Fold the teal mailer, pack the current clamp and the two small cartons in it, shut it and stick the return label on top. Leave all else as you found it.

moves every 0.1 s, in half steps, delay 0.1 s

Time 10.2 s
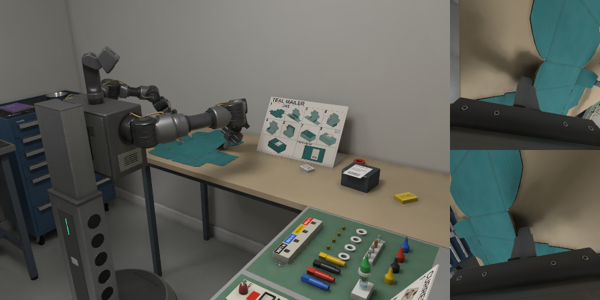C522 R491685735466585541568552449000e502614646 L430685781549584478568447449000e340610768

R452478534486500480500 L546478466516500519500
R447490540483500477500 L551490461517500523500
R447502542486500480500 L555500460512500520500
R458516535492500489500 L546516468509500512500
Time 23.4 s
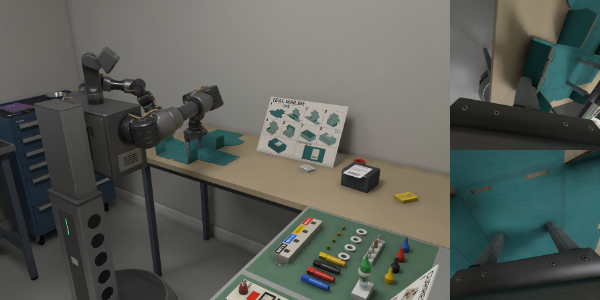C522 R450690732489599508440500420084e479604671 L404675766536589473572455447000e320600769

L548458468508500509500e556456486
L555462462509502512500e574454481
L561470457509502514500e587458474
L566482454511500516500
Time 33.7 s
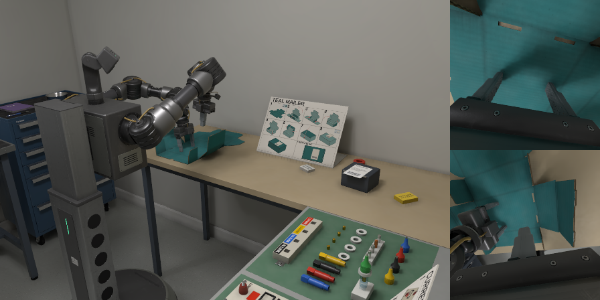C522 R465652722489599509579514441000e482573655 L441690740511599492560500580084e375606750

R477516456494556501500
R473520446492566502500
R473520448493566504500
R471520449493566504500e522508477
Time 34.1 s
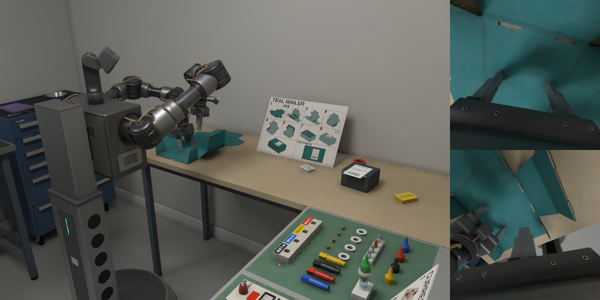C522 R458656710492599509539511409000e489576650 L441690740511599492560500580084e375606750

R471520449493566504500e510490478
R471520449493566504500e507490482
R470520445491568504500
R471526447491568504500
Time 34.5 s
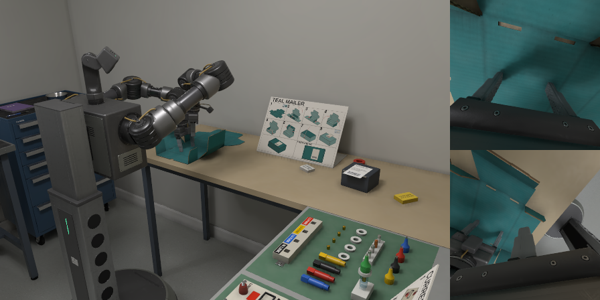C522 R452659699493600508496507400000e491575645 L441690740511599492560500580084e375606750

R473532448491566504500
R474542452493562504500
R477556458492558502500
R483562469494544501500e506534517
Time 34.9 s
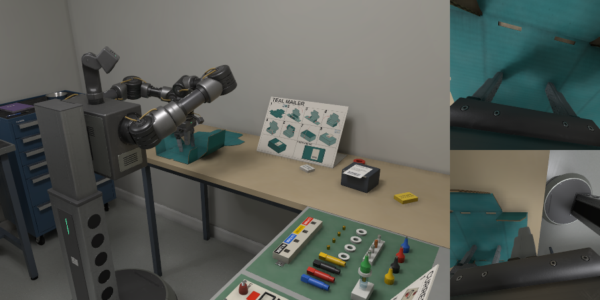C522 R446668688495600505451502413000e494581646 L441690740511599492560500580084e375606750

R490562482496528503500e505534515
R496560491498514502500
R502552500
R511530514
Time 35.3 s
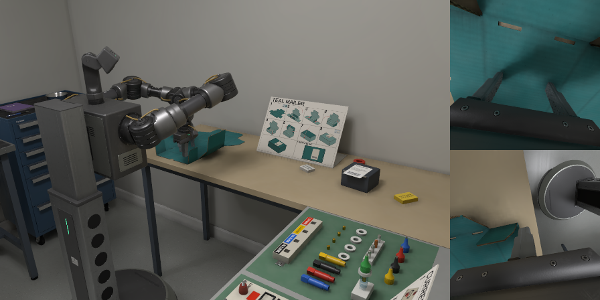C522 R444681685494600504440500420000e495589650 L441690740511599492560500580084e375606750

R517510525
R519492525
R517482523
R522476526
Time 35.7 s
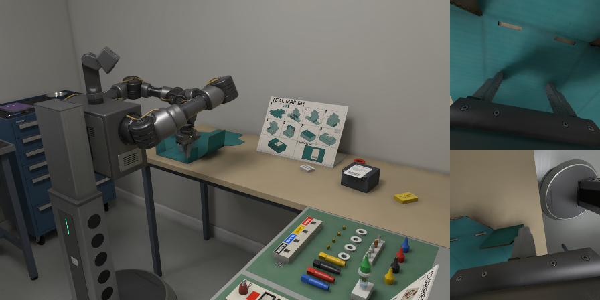C522 R447679689494600504440499420000e495589649 L441690740511599492560500580084e375606750

R525474532
R529474541
R532478548
R534486554
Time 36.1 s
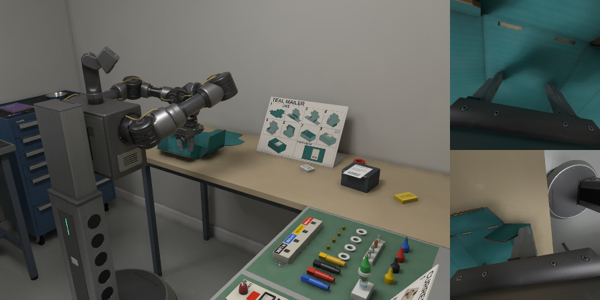C522 R452673695494600504440499420000e494586649 L441690740511599492560500580084e375606750

R534496556
R534506554
R531516551e488508521
R527522541e490508519
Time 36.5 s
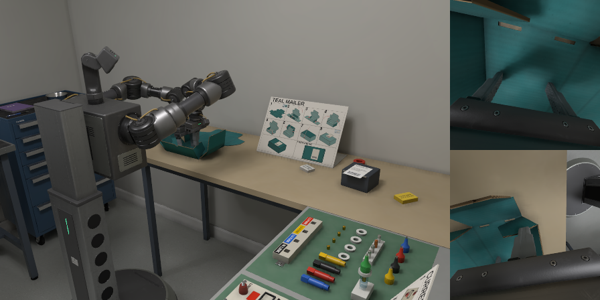C522 R458671706494600504440500420000e492585652 L441690740511599492560500580084e375606750

R520520529
R509506512
R500486500
R497460496
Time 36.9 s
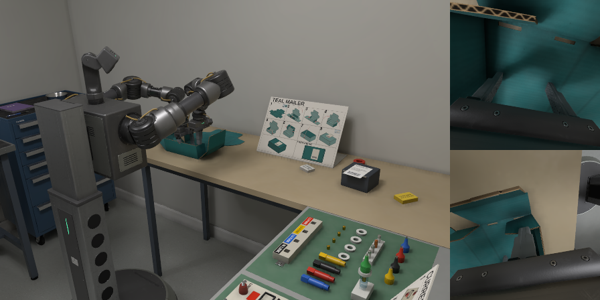C522 R460670709494600504440500420000e491584653 L441690740511599492560500580084e375606750

R497448496e489456486
R498464498e488464490
R500490502
hold
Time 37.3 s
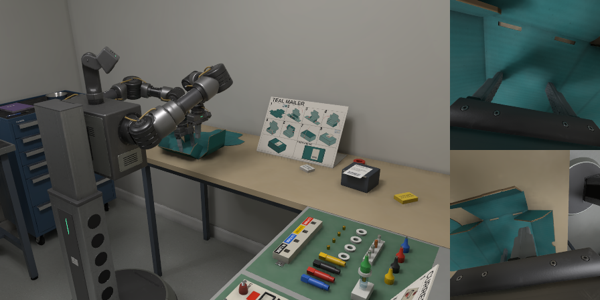C522 R459662708495600505440500420000e489578651 L441690740511599492560500580084e375606750

hold
R529496533504500497540
R556492564509502492540
R565500578511502492540
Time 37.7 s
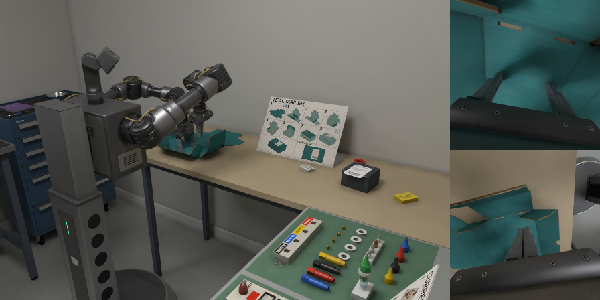C522 R467661716498600509439506421023e488578653 L441690740511599492560500580084e375606750

R561510579509500494540
R563520579507500494540e474516540
R560528575505500495540
R553540569505500495540
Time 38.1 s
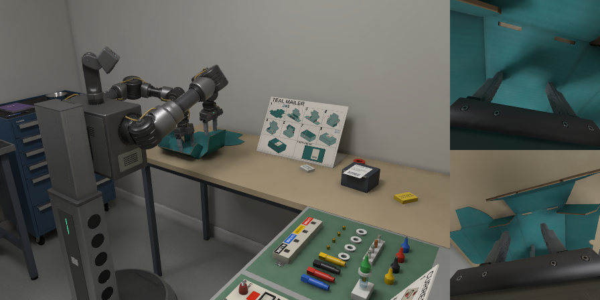C522 R478664730501599512440510421073e482582661 L441690740511599492560500580084e375606750

R543550559505500497536
R533560542504500497500
R520566529
R511566516
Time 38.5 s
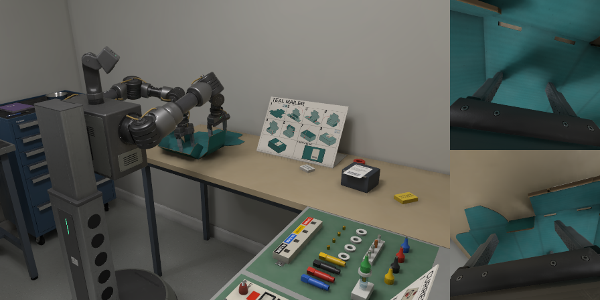C522 R485676739502599514440513421109e479592669 L441690740511599492560500580084e375606750

R504556507
R494534493
R486512480
R485494479
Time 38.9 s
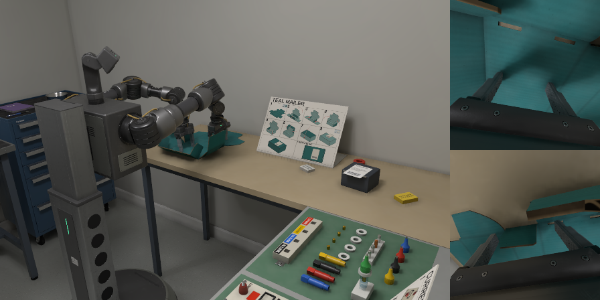C522 R483683737503599516440514421110e481596668 L441690740511599492560500580084e375606750

R488484482
R485482479498496500500
R485480475496490503500
R485480466496480503500e515470472
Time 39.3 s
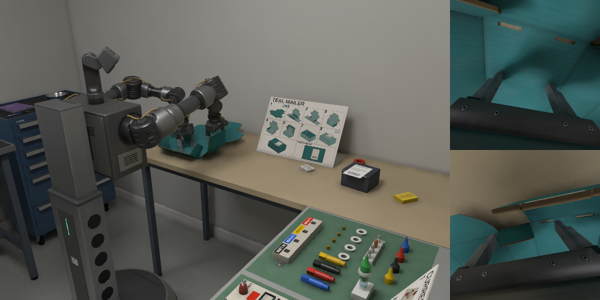C522 R481677733503599517444515419110e484592664 L441690740511599492560500580084e375605750

R483482459496470503500
R480488455496466503500
R476496454495470503500
R470504453495482503500
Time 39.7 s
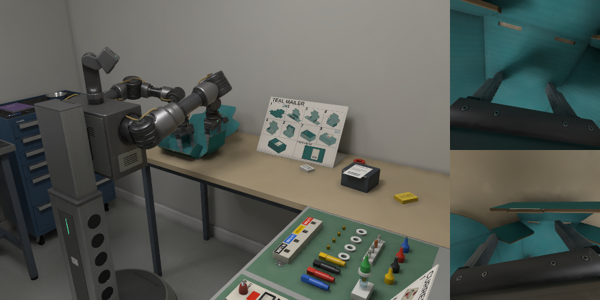C522 R477673725500598518461517409110e489586656 L441690740511599492560500580084e375606750

R466512456
R469518459
R477524466
R483526475
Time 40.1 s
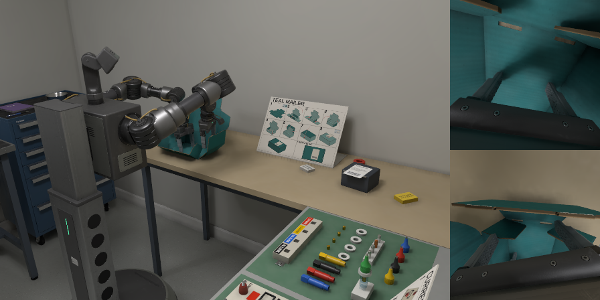C522 R471673717500598519463518409110e492585651 L441690740511599492560500580084e375606750

R488526480
R488524480e499502504
R485522479
R494518489492498502500
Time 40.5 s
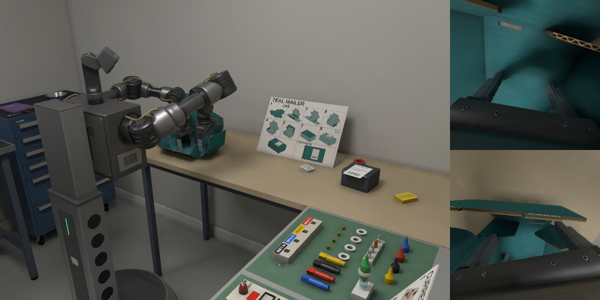C522 R467675713500598519463518409110e493585649 L441690740511599492560500580084e375606750

R502520498
hold
R502520502
hold
hold
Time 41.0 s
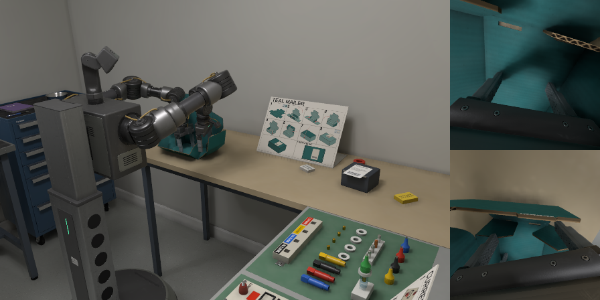C522 R468675713500598519464518408109e493585649 L441690740511599492560500580084e375606750

L500478502500500500460
L500434498500500498460
L499412484498500492460e473440508
L492426461495498487460
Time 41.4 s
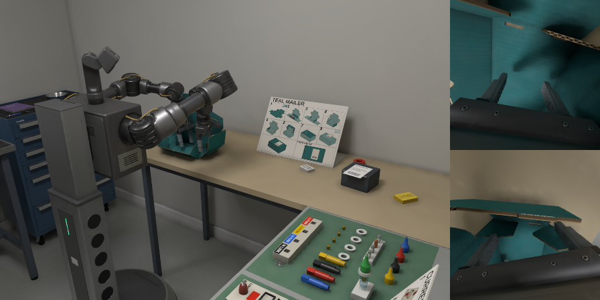C522 R468675713500598519464518408109e493585649 L441678738514599492560499580053e372598751

L486454433494496479460
L482474414492496473461
L478484404490496469500
L481490398489496466500
